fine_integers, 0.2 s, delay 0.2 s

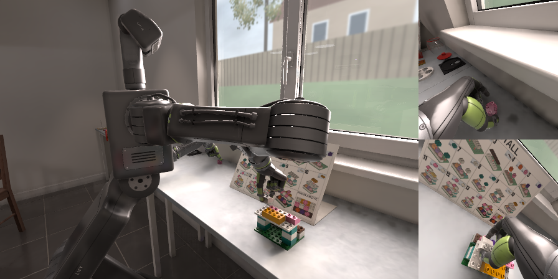R 402 -177 871, -9 -2 -100, 97 21 -9, 15, tips 15 25 124, 16 67 125, 7 44 63, -10 41 57, -22 41 52. L 522 495 801, 50 -7 -87, -13 -99 0, 30, tips 15 -16 124, 15 -78 126, 6 -44 74, -10 -40 66, -21 -39 60. Base. Camera -19 -738 1234, 35 91 -22, 93 -37 -3
40183,-17749,87127,-19394,-23997,1128,1550,1518,2490,12391,1565,6664,12513,676,4415,6296,-972,4130,5675,-2172,4117,5150,52233,49515,80147,29965,-2004,8023,3018,1528,-1563,12427,1496,-7804,12554,632,-4358,7403,-1018,-4038,6568,-2118,-3897,5956,0,0,0

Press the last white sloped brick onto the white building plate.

40177,-17715,85774,-19393,-24004,1105,71,1607,3623,12126,1730,5376,12157,676,4500,6266,-1071,4251,5561,-2125,4076,5150,52202,49485,80176,29963,-2005,8032,3046,1536,-1557,12427,1493,-7833,12554,633,-4395,7326,-1022,-4033,6508,-2080,-3903,5959,15,-6,1
